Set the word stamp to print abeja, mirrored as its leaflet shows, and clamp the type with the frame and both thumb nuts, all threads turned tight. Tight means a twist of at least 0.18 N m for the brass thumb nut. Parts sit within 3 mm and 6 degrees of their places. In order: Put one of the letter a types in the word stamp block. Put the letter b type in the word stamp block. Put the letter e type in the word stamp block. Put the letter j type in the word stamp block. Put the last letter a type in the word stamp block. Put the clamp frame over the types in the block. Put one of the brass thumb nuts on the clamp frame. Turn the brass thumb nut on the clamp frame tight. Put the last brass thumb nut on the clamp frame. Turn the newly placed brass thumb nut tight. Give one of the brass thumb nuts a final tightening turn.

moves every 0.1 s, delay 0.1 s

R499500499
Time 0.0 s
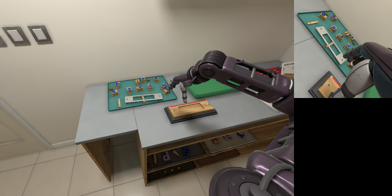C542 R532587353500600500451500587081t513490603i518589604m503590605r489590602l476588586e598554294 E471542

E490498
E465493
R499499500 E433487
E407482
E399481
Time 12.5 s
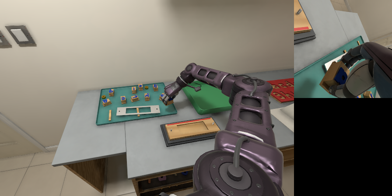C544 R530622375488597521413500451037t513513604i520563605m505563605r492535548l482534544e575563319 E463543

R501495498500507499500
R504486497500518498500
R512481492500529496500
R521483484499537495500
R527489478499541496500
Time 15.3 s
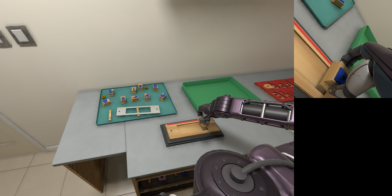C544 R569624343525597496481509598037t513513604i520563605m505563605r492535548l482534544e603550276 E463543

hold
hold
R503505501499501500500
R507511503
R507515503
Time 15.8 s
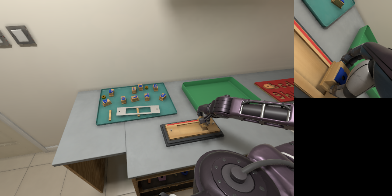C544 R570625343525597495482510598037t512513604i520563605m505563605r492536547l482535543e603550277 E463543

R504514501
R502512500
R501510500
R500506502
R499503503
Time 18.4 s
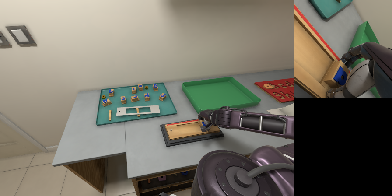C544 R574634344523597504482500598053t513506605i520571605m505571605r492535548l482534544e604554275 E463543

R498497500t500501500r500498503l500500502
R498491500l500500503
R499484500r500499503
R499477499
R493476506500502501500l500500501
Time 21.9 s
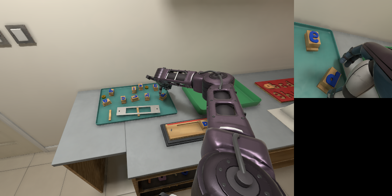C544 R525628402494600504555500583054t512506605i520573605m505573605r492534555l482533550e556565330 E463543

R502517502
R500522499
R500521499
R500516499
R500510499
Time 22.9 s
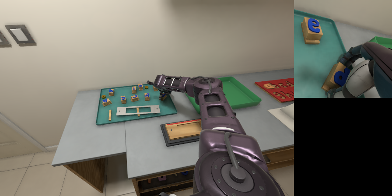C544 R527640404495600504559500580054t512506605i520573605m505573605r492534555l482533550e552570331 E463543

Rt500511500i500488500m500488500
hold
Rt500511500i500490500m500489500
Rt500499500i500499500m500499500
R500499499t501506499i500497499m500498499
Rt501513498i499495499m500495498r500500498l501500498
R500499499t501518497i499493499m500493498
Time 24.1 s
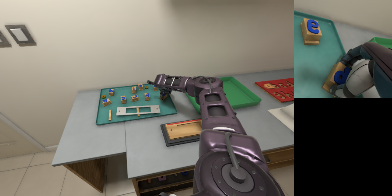C544 R527639404495600504560500580037t512513605i520563606m505563605r492534552l482533547e552570331 E463543

R499464498
R499462498r500500498l500501498
R500470499e505487499
R500485499e502492500
R500496499r499501499l500501499e500497500
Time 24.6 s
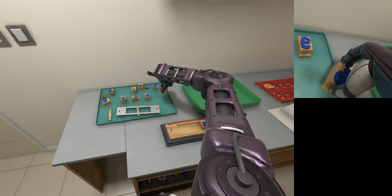C544 R527623404495600504560500580037t512513605i519563605m505563605r492534549l482534544e556564331 E463543

hold
hold
R509491488500496500500
R519483477500491500500r500501499
R530478464499486500500
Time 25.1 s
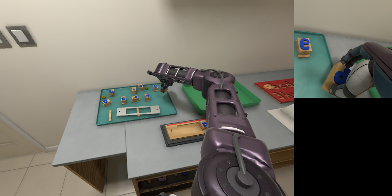C544 R527623404495600504559500581037t512513605i519563605m505563605r491534548l482535543e559563329 E463543

R533478457499483500500
R534479452499481500500
R533481450499481500500
R533483448498481500500e548495446
R531485447497481501500e542499442
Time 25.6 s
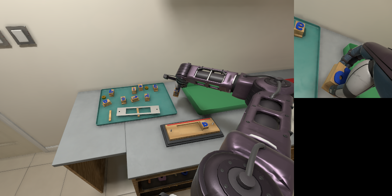C544 R544612382495600501533500595037t512513605i519563605m505563605r491535547l482535543e586558310 E463543

R531488447496480501500e537500439
R530490446496480501500e528497437
R527495445495480501500
R523500446495480501500
R515506457496484501500e509499456
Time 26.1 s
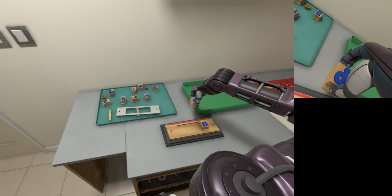C544 R559606356494600494499506600037t512513605i519563605m505563605r491535547l482535543e602556280 E463543

R507509471497489500500
R501508485498494500500
R499504495498497500500
Rt500518497m500492498r500501500
hold
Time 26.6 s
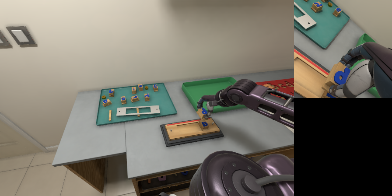C544 R564609342495599489482510598037t512513605i519563605m505563605r491535547l482535543e605556267 E463543

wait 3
R498500500
hold
R498500500
hold
hold
R498502500e500503500
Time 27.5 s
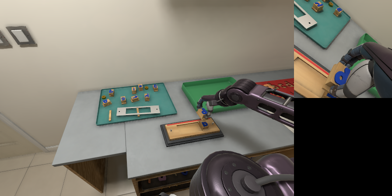C544 R564609342495599489482510598037t511513605i519562605m505563605r492536547l482535543e605555267 E463543

R498508500t502518497e500510501
R499517500e499514500
R499524500e500519501
R499524500e499521500
R499523500e500523500
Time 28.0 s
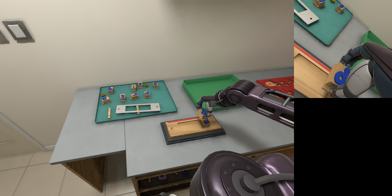C544 R563610342495599489482510598037t512513605i519562605m505563605r492536547l482535543e605554268 E463543

R499521500e500524500
R498515500e500522500
hold
hold
hold
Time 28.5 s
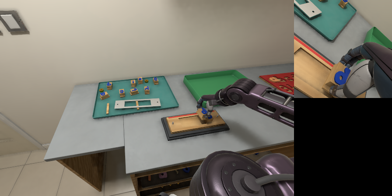C544 R563609342495599489482510598037t512513605i519562605m505563605r492536547l482535543e605555267 E463543

hold
hold
R500507501501501500500
R502513501501502500500
R502515501t503518496
R502514501
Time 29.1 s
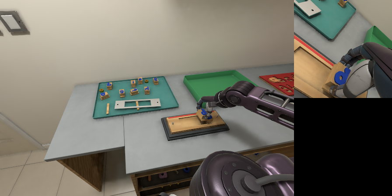C544 R564612343495599489483510598037t512513605i519562605m505563605r492536547l482535543e605556267 E463543

R501513500
R501510500
R500506502
R499502503
R499501502503500500500
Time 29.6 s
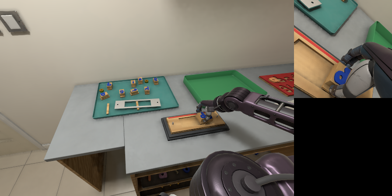C544 R565617343495599489483510598037t513513604i519563605m505563605r492536547l482535543e605556268 E463543

R499502500506500500500
R500503498507500501500t501519497i500493499
R500503498506500501500
R500503499504500501500
R499501499
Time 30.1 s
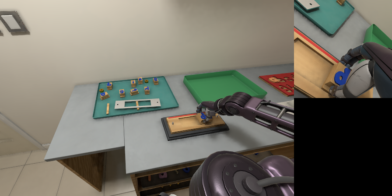C544 R566619343494600497483502599037t512513604i520562605m505562605r492536547l482535543e605558265 E463543

R500501499501500500500
R500501500
R500501500
hold
hold
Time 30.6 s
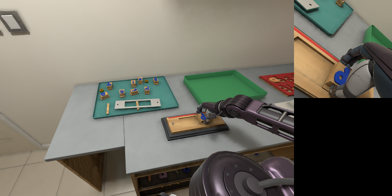C544 R566619343493600500483499599037t512513604i520563605m505563605r492536547l482535543e605559264 E463543

Rt501509499i499496499m500496499
Rt499500500i500499500m500499500
Rt500498500i500502500m500502500
Rt500496500i500504500m500504500
Rt500493500i500509500m500509500r500500501l500500501
Rt500495500r500499504l500499503
Rt500498500i500504500m500504500r500499503l500499502
Rt500501500r500499505l501498504
R498497500r500500503l500500503
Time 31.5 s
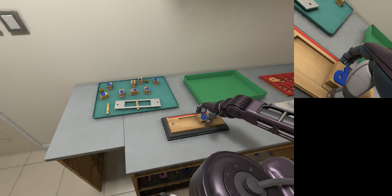C544 R566620343493600499483499599053t512506605i520572606m506572606r492535550l482534545e605559263 E463543

R498491500
R499484500r500500502l500500501e501497496
R499477500l500500501e501497496
R499480500
R498489500r500499501
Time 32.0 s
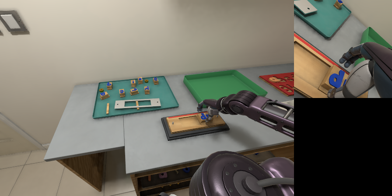C544 R566613343493600500483499599052t512507605i520572606m506572606r492535554l482534549e605557262 E463543

hold
Rl501499501
hold
B500501501
B502504511
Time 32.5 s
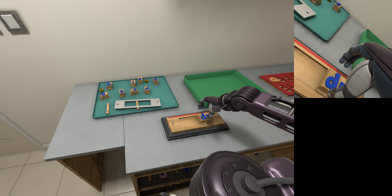C544 R566611343493600499483499599052t512507605i520572606m506572606r492534555l482533550e605556262 E463543

B506510528
B509517544
R496499501 B510520552
B509519551
B507515539
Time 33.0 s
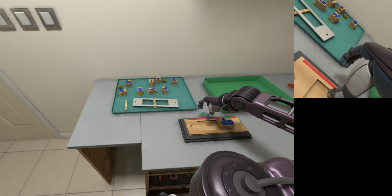C544 R566610343493600499483499599052t512507605i520572606m506572606r492534555l482533550e608556260 E463543

B504508521
hold
hold
hold
hold
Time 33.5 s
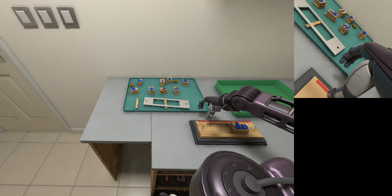C544 R566611343493600499483499599052t512507605i520572606m506572606r492534555l482533550e605556262 E463543

hold
hold
hold
R494492513500501499500
R489484528501502499500
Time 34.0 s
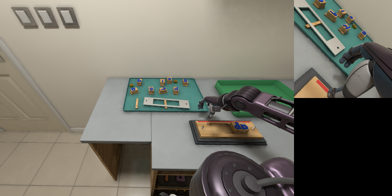C544 R566610343493600499483499599052t512507605i520572606m506572606r492534555l482533550e605556262 E463543

R485482545501504498500
R483484555501505497500
R482488561502505496500e484503560
R481492562503505497500e478505559
R481496563504505497500
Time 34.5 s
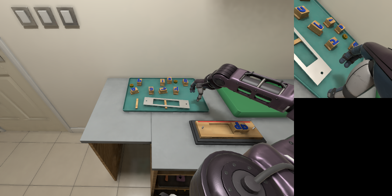C544 R559603368497600502490498599052t512507605i520572606m506572606r492534555l482533550e601556285 E463543

R480499562504505498500
R480502562506505498500
R480505561507505499500
R479508560508505499500
R478511559509505500500
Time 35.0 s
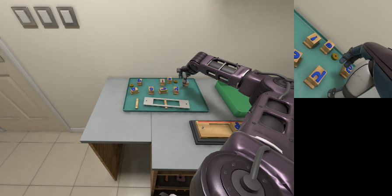C544 R549604400500600509498491600052t512507605i520572606m506572606r492534555l482533550e585557311 E463543

R477515557510505500500
R477518552510505500500
R480518539508503499500e452510526
R485515524505502499500e464509516
R493508511e480506508
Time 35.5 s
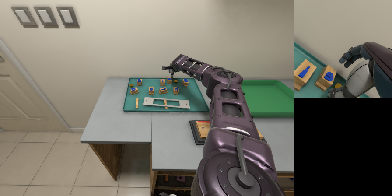C544 R538612425501598521505479598052t512507605i520572606m506572606r492534555l482533550e560562329 E463543

R498503503
hold
hold
R500499498501500500500
hold
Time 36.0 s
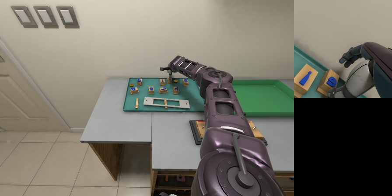C544 R537613427501597523506477597052t512507605i520572606m506572606r492534555l482533550e555563331 E463543

hold
hold
R499499499
R500500500
R503501507500499500500
R506503513500498500500
